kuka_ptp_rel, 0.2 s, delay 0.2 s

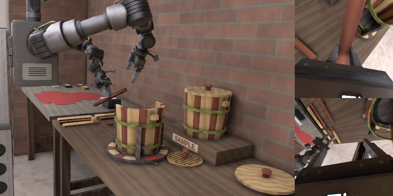R joints 117 33 -112 105 -49 36 -1, 494 -120 1141, -16 48 -86, -12 -88 -46, 110. L joints 90 37 -107 128 -40 -22 -56, 451 73 987, 24 -56 -79, -75 -63 21, 32. Torso joints 793. Base. Camera -69 -1456 1311, 44 88 -20, 90 -44 6

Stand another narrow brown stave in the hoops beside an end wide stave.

R: PTP_REL {A1 -1.38, A2 -2.08, A3 -0.08, A4 -4.20, A5 2.68, A6 2.71, A7 -7.48}
L: PTP_REL {A1 -1.29, A2 0.34, A3 1.93, A4 -2.12, A5 4.24, A6 2.12, A7 -10.11}
L: GRIP(0.5)
